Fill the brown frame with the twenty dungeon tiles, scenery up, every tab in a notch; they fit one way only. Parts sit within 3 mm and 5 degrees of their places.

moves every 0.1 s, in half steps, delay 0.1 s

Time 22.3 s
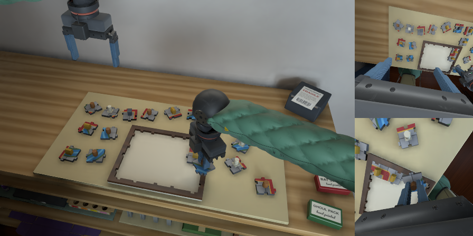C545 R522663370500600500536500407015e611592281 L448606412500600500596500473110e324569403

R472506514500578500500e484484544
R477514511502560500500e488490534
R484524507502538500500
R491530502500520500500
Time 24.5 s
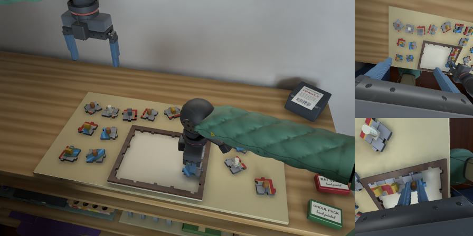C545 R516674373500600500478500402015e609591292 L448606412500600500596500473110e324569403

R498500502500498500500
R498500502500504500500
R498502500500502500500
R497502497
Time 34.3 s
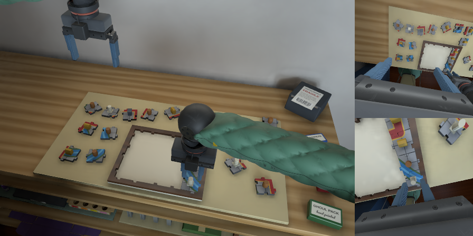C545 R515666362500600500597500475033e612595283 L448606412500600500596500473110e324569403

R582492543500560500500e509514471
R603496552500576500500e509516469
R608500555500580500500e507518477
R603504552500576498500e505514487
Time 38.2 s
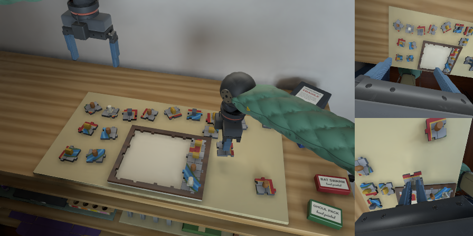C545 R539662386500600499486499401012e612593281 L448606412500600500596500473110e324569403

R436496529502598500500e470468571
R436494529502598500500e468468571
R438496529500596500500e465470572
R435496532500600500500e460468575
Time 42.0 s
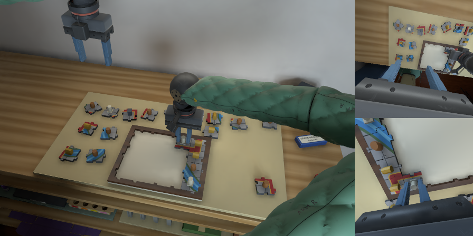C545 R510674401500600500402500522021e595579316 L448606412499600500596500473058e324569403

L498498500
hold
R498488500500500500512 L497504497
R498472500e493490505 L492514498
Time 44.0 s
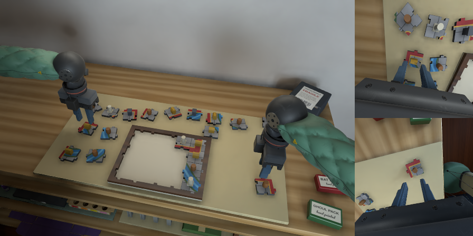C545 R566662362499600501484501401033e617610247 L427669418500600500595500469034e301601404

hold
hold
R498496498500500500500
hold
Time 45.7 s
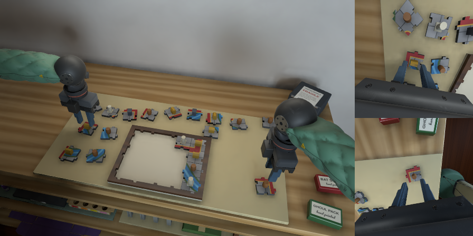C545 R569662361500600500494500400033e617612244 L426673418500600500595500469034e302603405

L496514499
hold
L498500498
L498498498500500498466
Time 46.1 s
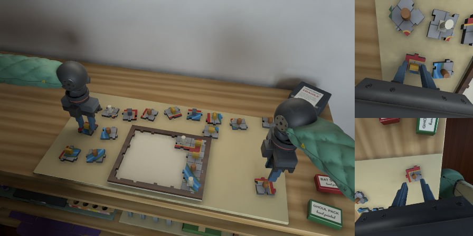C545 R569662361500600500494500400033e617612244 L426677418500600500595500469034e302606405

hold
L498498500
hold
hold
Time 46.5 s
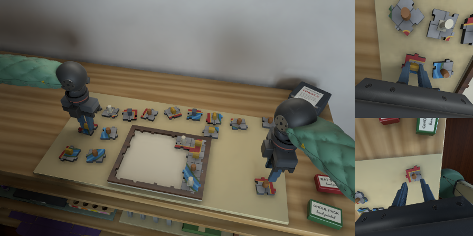C545 R569662361500600500494500400033e617612244 L427677418500600500595500469019e302606405

hold
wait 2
L498480500
L498460498
L507440495e516468502
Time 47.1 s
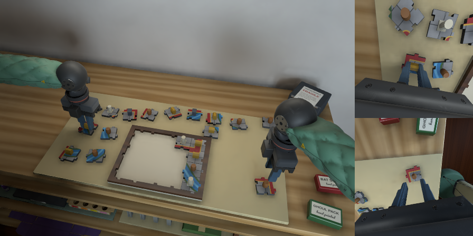C545 R569662361500600500494500400033e617612244 L427676418500600500595500469019e302605405

L523434489
L556450478500498500500
L590476467500496500500
L610492459500496500500e617486547
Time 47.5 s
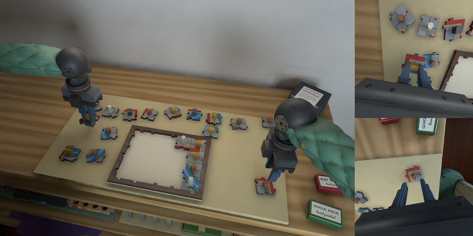C545 R569662360500600500494500400033e617612244 L433664415501600500595500470019e307598407

L621496454500496500500e632482544
L624496452500496500500e635486539
L624496450500496498500e640494532
L624496450500496498500e638496525
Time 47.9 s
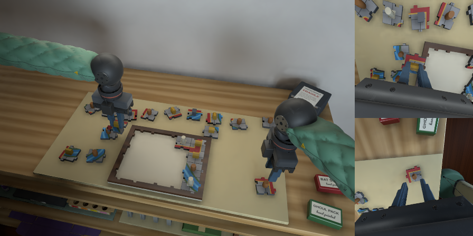C545 R569662361500600500494500400033e617612244 L459664406499600500596501473019e334594415

R496496499 L624498452500496498500e640498517
L623498454500496498500e641500509
L621498454500494498500e639504503
L603504460e617510498
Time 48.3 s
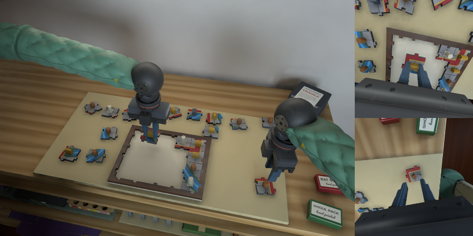C545 R569662361500600500494500400033e617612244 L487664396499600500597501476019e364592419

L583514468500498498500e597514495
L552524479500498498500
L525530489
L505528497
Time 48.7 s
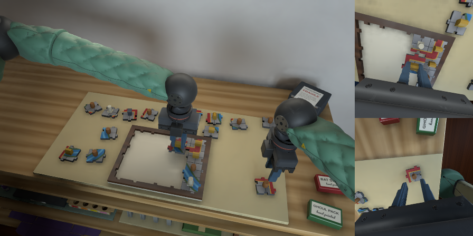C545 R569662361500600500494500400033e617612245 L506667388500600500598501479019e384593418

L498520500
L498512500
L498504498
L498500498
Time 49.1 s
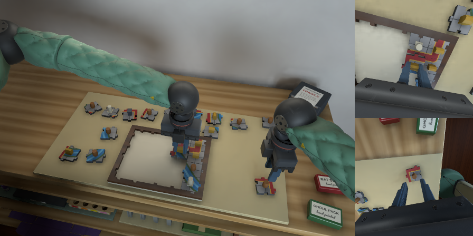C545 R569662361500600500494500400033e617612244 L507672388500600500598500479019e386596418

hold
hold
hold
L496500499
L496502499
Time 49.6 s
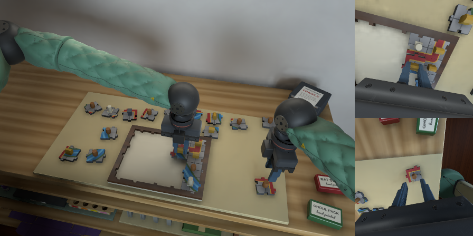C545 R569662361500600500494500400033e617612244 L507673388500600500598500479019e386596418

L496502499500498500500
L496500499500496500500
L497498497500500500500
L499498496500504500500
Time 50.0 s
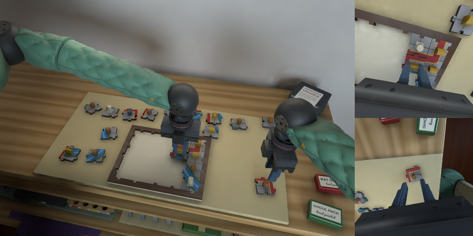C545 R569662361500600500494500400033e617612244 L507674388500600500598500480019e386597418

L498498498500502500500
L500498500500496500500
L500498502500498498500
L498500502500504498500
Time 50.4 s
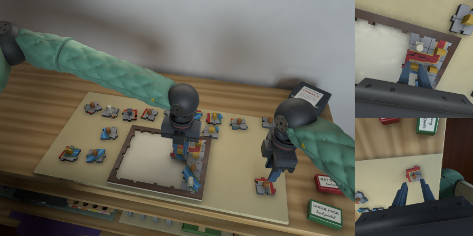C545 R569662361500600500494500400033e617612244 L507674388500600500598500480019e386597418

L496500499500502500500
L497502497
L497506497
L497506497
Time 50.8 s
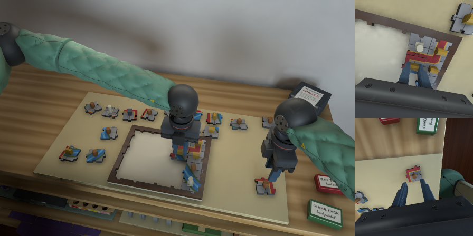C545 R569662361500600500494500400033e617612244 L507675388500600500598500479019e386598419

L498502500
L498498500
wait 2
L498498500500500500510
L498498500500500500509
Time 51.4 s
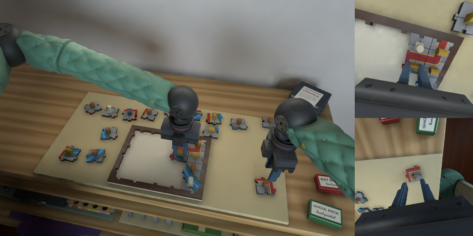C545 R569662361500600500494500400033e617612244 L507676388500600500598500479019e386598419

hold
hold
L497490497500500500506
L497476497
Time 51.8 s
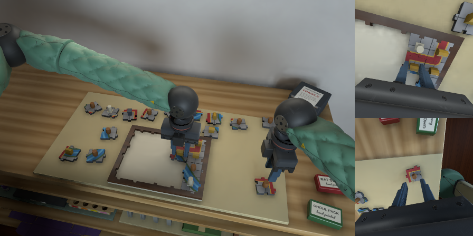C545 R569662361500600500494500400033e617612244 L507676388500600500598500479028e386598419

L498460500
L500450500
L503456513
L508472537500498500500e509496498
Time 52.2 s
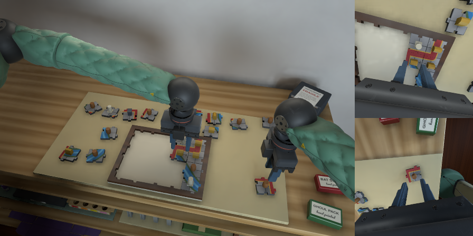C545 R569662361500600500494500400033e617612244 L507668389500600500598500479034e385595418

L516490565e510506500
L524496594500498498500e516518502
L529496609500496498500e524524501
L530496613e531526501
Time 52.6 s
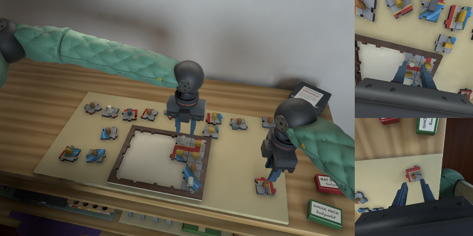C545 R569662361500600500494500400033e617612244 L512666405500600500598500481034e386595418

L529498609502498500500e541526499
L526502604502498500500e544526498
L521506589e542526497
L515512563502498498500
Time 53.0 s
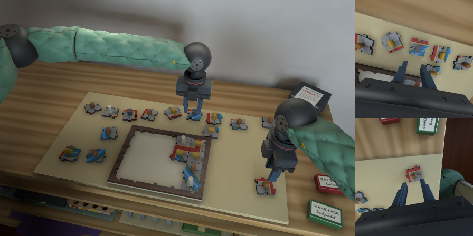C545 R569662361500600500494500400033e617612244 L518666429500600499598500483034e391598418

L508514537
L501510513
hold
L498498498500500500500
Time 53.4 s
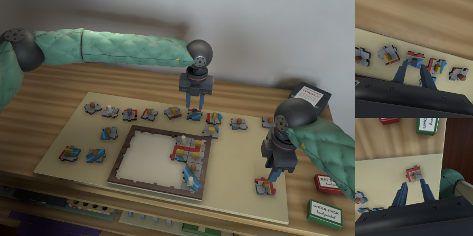C545 R569662361500600500494500400033e617612244 L520669436500600500599500483034e394601418

hold
hold
hold
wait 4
L498506498
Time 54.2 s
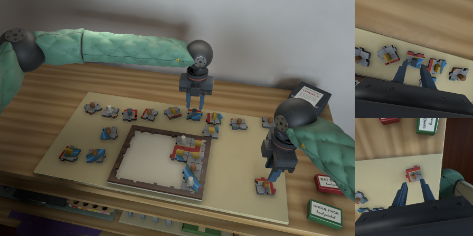C545 R569662361500600500494500400033e617612244 L520669436500600500599500483034e395601418

L498518498
L498528498
L498530500
L498524498
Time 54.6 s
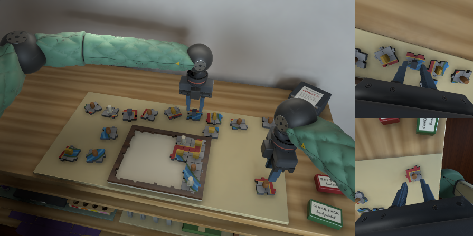C545 R569662361500600500494500400033e617612244 L520673436500600500599500483034e395604418

L498512498
L497502497
L496498499
hold
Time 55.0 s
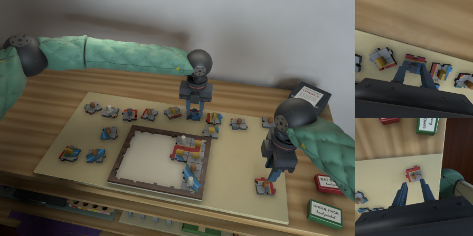C545 R569662361500600500494500400033e617612244 L520677436500600500599500483034e395606418

L498498500500500500466
hold
hold
hold
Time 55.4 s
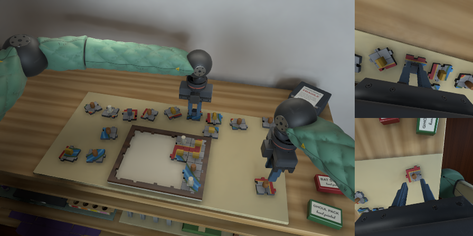C545 R569662361500600500494500400033e617612244 L520678436500600500599500483015e395606418

hold
hold
L498478498
L497458497500498500500
L494438488500492500500
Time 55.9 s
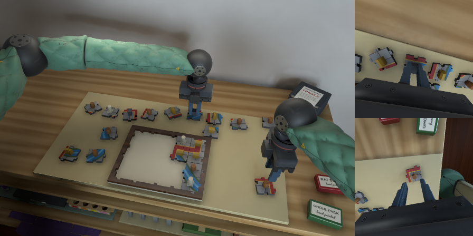C545 R569662361500600500494500400033e617612244 L520676436500600500599500483015e395605418

L491430475500484500500
L485448447500462500500e495468495
L475474419500440500500e484470496
L472490399500428500500e484472496
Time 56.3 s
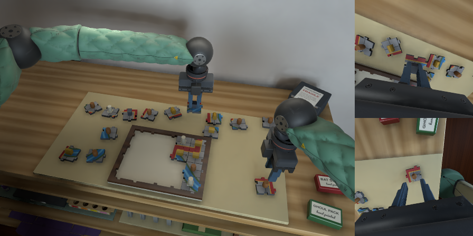C545 R569662361500600500494500400033e617612244 L519664430500600500600500499015e393597417

L469496392498422500500e489474495
L468498388498420500500e491470494
L469498384498416500500
L469496384498416500500
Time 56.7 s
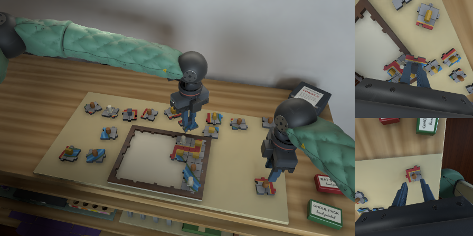C545 R569662361500600500494500400033e617612244 L513663407500600500584500554015e387589416

L467500384500416500500
L472506399500428500500e513468487
L477514419498442500500e517478489
L483524447498460500500
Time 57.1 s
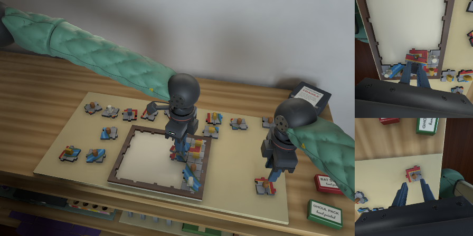C545 R569662361500600500494500400033e617612244 L506664383500600501539499592015e387579413

L492530474498480500500
L496530489
L497522497500498500500
L497512497
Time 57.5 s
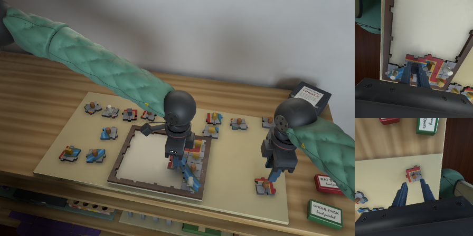C545 R569662361500600500494500400033e617612245 L504671376500600500520500598015e388579413

L498504498
L498500498
hold
hold
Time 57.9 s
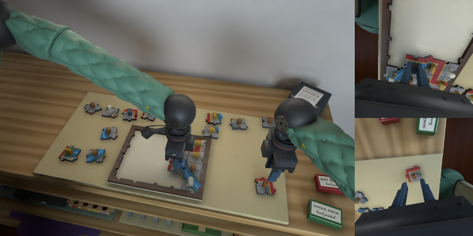C545 R569662361500600500494500400033e617612244 L504673376500600500520500598015e389580413

hold
L498498500
L498502502
L496502501
L496500501
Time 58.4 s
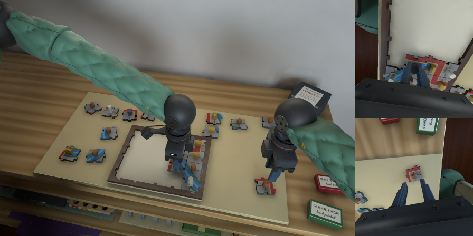C545 R569662361500600500494500400033e617612244 L504673376500600500520500598015e389581413

L498498498500502500500
L499498496500504500500
L500498498500500500500
L500498500500496500500
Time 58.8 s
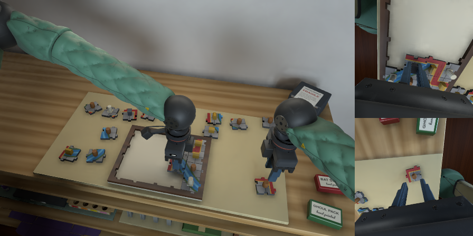C545 R569662361500600500494500400033e617612244 L504674376500600500522500598015e389581414

L498500500500500500500
L498500502
L498502500
L497502497
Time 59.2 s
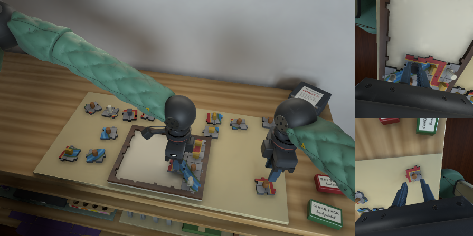C545 R569662361500600500494500400033e617612244 L504674376500600500521500598015e389581414

L497504497
L498506500
hold
hold
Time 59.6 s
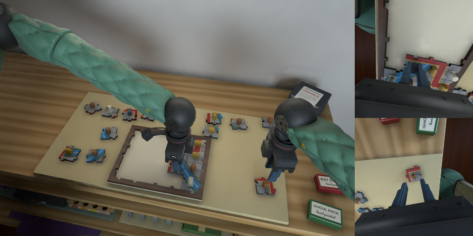C545 R569662361500600500494500400033e617612244 L504676376500600500521500598015e390582414

hold
hold
L498498498500500500510
L498498498500500500509
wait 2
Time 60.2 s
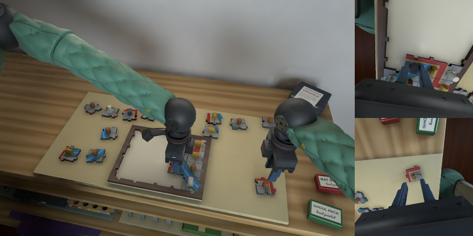C545 R569662361500600500494500400033e617612244 L504676376500600500521500598024e390582414

L498494500500500498510
L498482500
L496468499
L496454499500498500500
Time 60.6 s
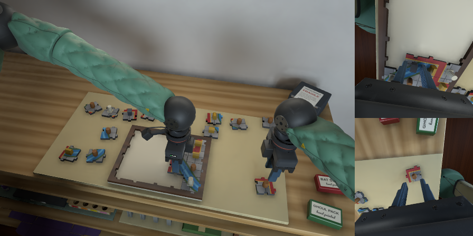C545 R569662361500600500494500400033e617612244 L504674376501600500521500598034e389582414

L491450502500494500500e495478493
L473464519500478500500
L450480540500458500500
L422494562500434500500
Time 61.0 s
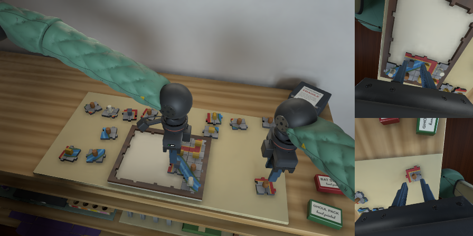C545 R569662361500600500494500400033e617612245 L501666379500600500509500600034e385576412

L401496582500416500500e402486500
L391496590500406500500e395484495
L389496590500404500500e398484489
L391496590500402500500e400490488
